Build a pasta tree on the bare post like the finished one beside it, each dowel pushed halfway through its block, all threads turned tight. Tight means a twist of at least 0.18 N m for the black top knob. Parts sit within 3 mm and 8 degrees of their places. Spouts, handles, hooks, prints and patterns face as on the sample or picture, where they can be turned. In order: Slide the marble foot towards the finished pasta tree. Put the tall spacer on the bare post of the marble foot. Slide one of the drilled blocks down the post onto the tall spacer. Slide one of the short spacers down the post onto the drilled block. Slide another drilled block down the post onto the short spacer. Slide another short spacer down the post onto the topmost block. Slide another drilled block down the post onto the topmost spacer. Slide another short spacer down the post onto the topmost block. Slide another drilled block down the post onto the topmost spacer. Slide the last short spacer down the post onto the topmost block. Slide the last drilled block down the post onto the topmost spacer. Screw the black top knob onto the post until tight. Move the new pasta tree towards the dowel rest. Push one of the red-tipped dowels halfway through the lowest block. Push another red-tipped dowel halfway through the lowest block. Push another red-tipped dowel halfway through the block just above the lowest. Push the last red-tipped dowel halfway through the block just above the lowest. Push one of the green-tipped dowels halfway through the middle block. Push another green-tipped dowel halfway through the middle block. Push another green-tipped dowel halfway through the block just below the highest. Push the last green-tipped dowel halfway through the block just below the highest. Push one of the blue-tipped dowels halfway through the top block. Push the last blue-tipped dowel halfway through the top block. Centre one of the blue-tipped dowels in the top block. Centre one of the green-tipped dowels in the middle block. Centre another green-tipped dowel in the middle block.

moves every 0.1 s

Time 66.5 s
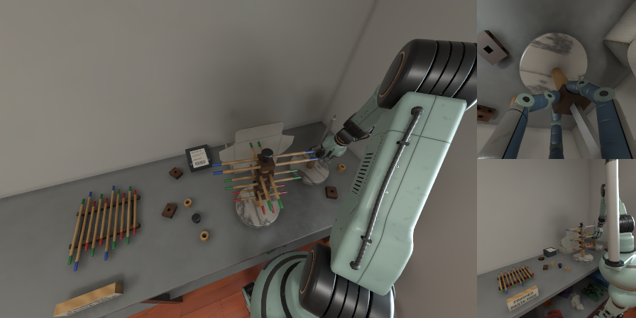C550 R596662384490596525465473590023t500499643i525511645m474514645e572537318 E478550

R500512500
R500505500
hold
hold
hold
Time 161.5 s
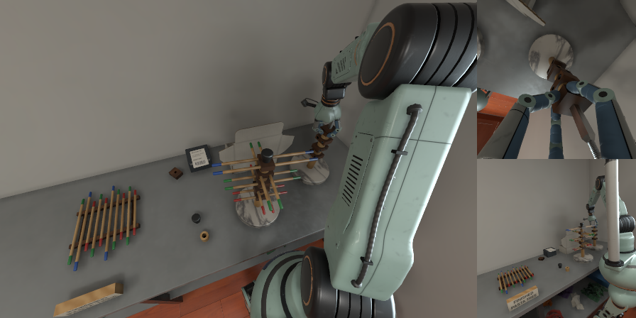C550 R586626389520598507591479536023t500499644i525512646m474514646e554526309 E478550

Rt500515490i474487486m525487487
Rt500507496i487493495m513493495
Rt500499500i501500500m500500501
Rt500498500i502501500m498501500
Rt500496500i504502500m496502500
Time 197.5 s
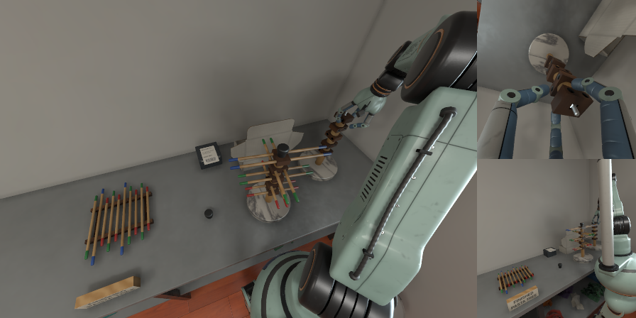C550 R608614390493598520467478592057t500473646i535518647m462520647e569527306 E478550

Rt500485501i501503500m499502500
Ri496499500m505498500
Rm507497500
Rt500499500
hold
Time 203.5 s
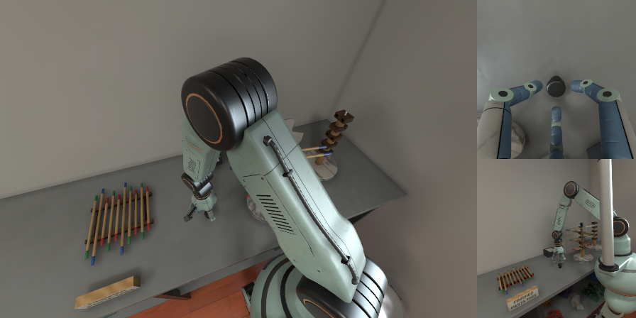C550 R467682327500600500448500585051t500466647i529517647m471517647e496539304 E478550

R502515500
R501514500
R500512500501500500500
R500507500
hold
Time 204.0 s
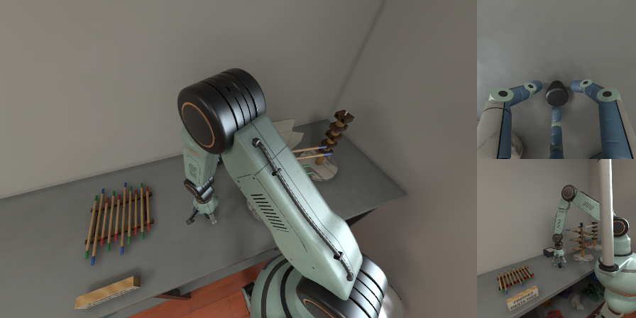C550 R468688327500600500448500586051t500466647i529517647m471517647e493544307 E478550

hold
Rt500505500i495497500m505498500
hold
Rt500505500i495497500m505497500
Rt500505500i495497500m505497500
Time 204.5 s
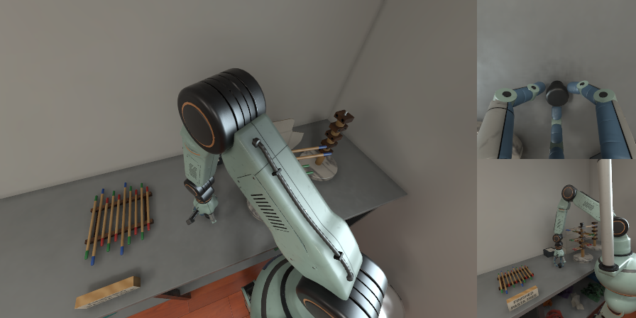C550 R468688327500600500448500585040t500472647i524514647m476514647e493544307 E478550

Rt500505500i495497500m504497500
Rt500505500i495497500m505497500
Rt500503500i498499500m505497500
Rt500503499i495497498m504497498
Rt500507497i490494495m509495495
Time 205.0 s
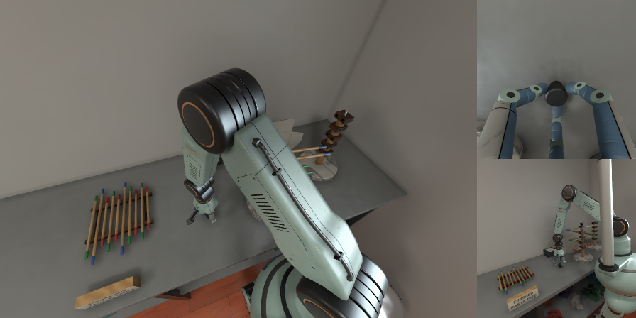C550 R468688327500600500448500585033t500475647i521512647m479512647e493544307 E478550

Rt500512495i485491493m514492493
hold
Ri486492493
hold
hold
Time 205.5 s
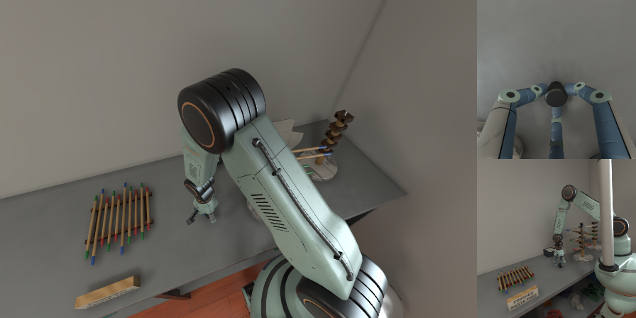C550 R468688327500600500448500585031t500476647i520512646m479512646e493544307 E478550

R499491501
R499480503
R498468508
R497459515500499500500
R496453520500498500500
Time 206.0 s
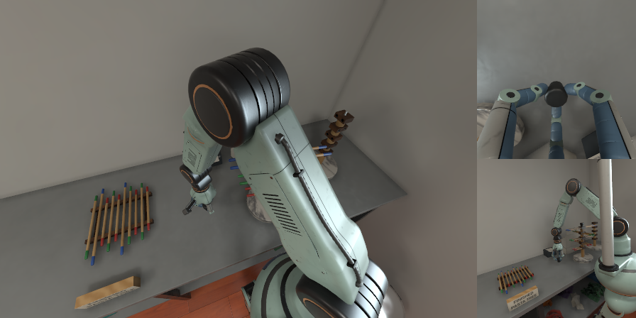C550 R467672332499600501447499585031t500476647i520512646m479512646e500536303 E478550

R496451523499498499500
R497450524499498499500
R498450525500497500500
R500450526500496500500
R503451527500495500500
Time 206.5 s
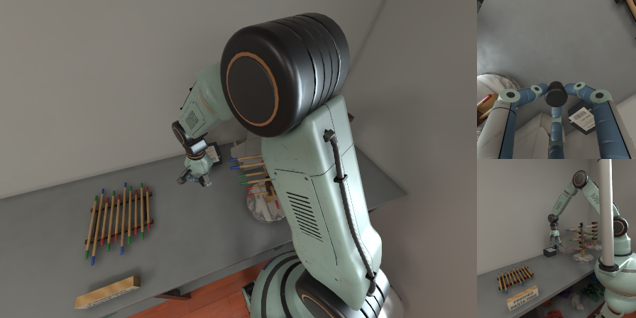C550 R466645345500600500442500582031t500476647i520512646m479512646e511526297 E478550

R507453527500494500500
R512454527500492500500
R520457527500490499500
R527462527501487499500
R536470525501485500500
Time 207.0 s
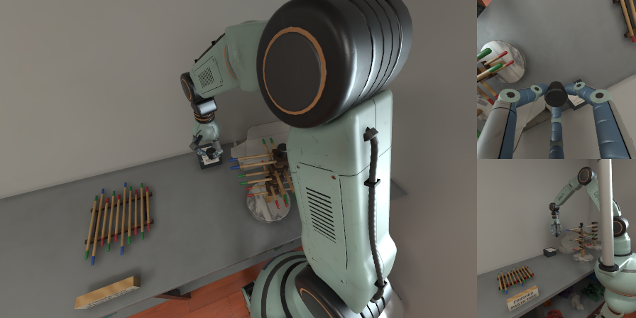C550 R476622360500600500428500569031t500476647i520512646m479512646e520522295 E478550

R544476522500483500500
R549483519500482499500
R551488516501481499500
R552489514501480499500t500511495i487491494
R552488512500481499500
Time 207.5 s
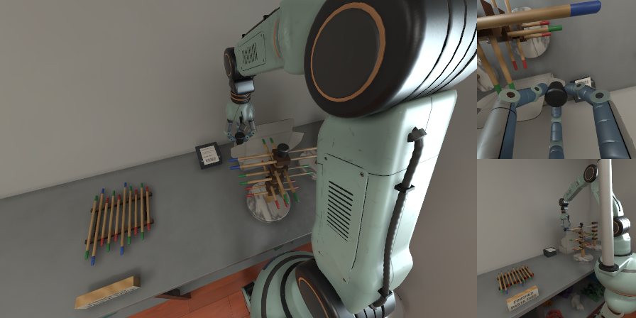C550 R504613369500600500408500540031t500476646i520511647m479512646e531518294 E478550

R553487512500481499500
R552485512500482499500
R553483512500482499500
R552483512501483499500
R552482512501484499500
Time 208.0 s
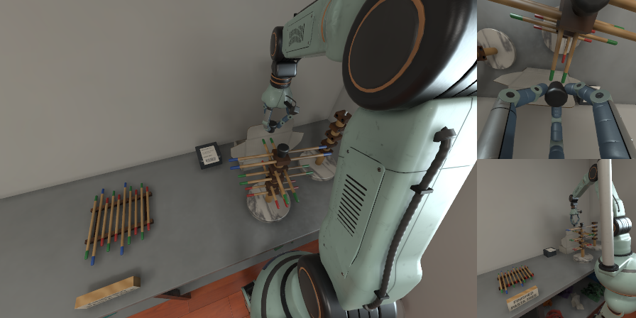C550 R532605376500600500400500508031t500476646i520511647m480512646e540517292 E478550

R551482512500485499500
R551483514500486499500
R551484515500488499500
R552486516500491499500
R552488516500493499500
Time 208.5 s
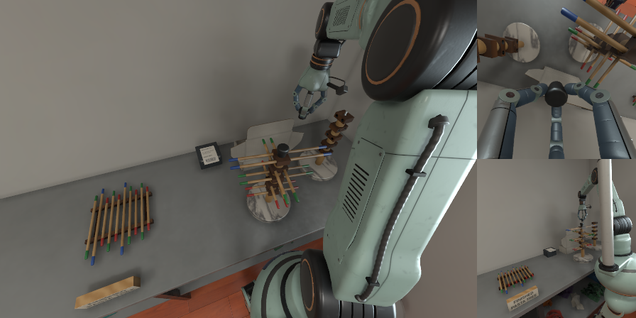C550 R560596384500600500401500486031t500476646i520511647m480512646e548519298 E478550

R552491517500494499500
R552494518500495499500
R552497518501496499500
R553500517501497499500
R553503516500496500500
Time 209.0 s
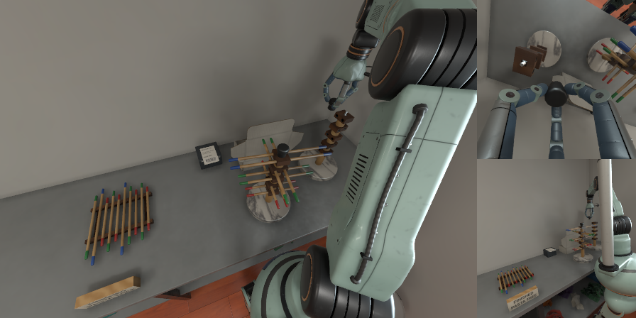C550 R589593393500600500403500478031t500476646i520511647m480512646e559527310 E478550

R550504515500495500500
R539504511501496499500
R526503507501497499500
R514502504
R506501502
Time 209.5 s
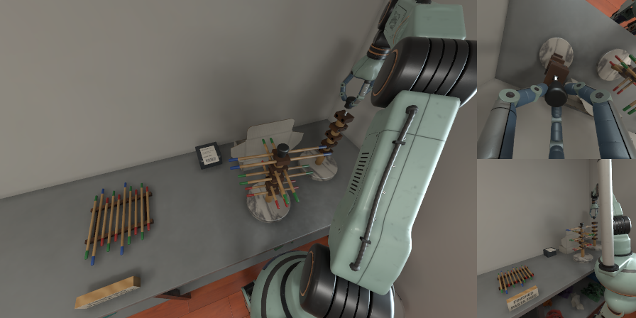C550 R605595398500600500404500472031t500476646i520511647m480512646e569536318 E478550

hold
hold
hold
hold
hold
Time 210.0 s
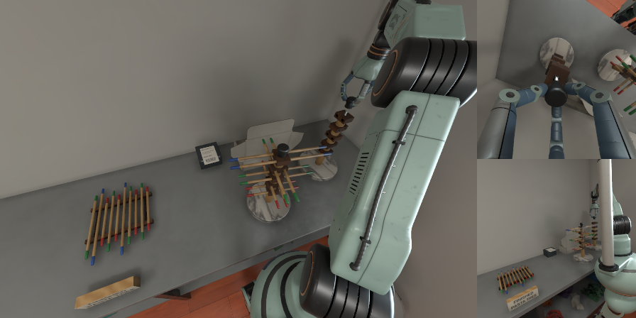C550 R605595398500600500404500472031t500476646i520511647m480512646e570536318 E478550

R500501499i486492493
R501503499
R501505499
R501506499
R501505499
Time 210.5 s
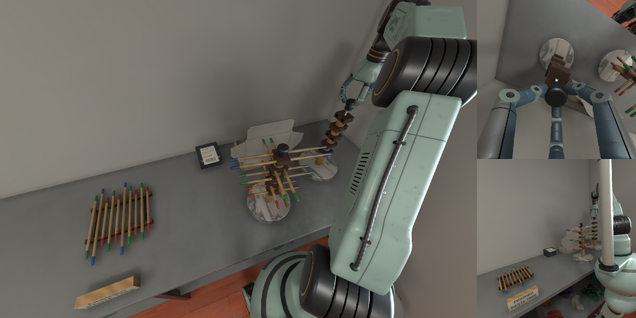C550 R606597397500600500404500472031t500476646i520512647m480512646e569536318 E478550

R501505499499499500500
R500506499
R500506500500500500500
R500505500
R500505500
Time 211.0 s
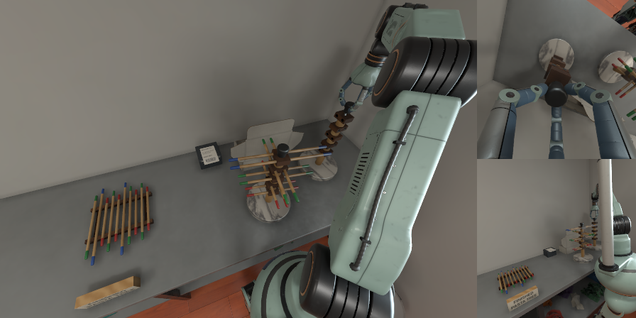C550 R606600397500600500404500472031t500476646i520512647m480512646e570536318 E478550

R500506500
R500506499
R500504499
hold
R500499499
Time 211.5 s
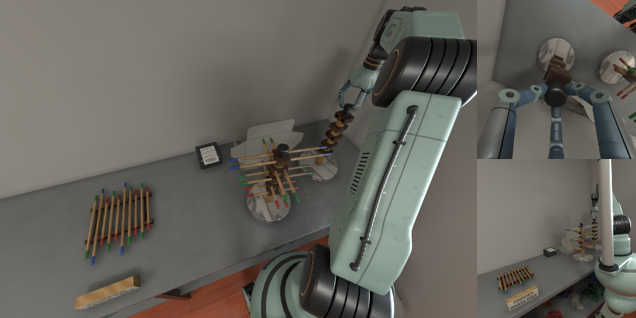C550 R606602397500600500404500472031t500476646i519511646m479511646e570536318 E478550

hold
hold
hold
hold
R500500499500522500500
